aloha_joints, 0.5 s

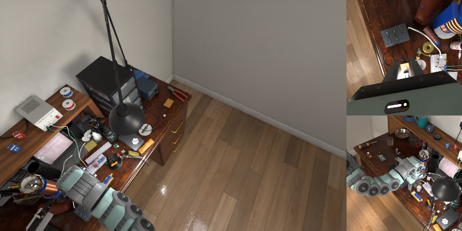R joints -75 6 9 23 25 -36 -86, 247 439 57, -11 3 -99, 26 96 0, 39. Torso joints 507. Base. Camera 284 20 979, 49 15 -86, 29 -96 0
[-1.316, 0.100, 0.153, 0.403, 0.436, -0.635, -1.504, 0.36, 0.507, 0.000, 0.000, 0.000]

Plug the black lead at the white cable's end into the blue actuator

[-1.338, 0.101, 0.151, 0.403, 0.419, -0.636, -1.488, 0.36, 0.507, 0.000, 0.000, 0.000]
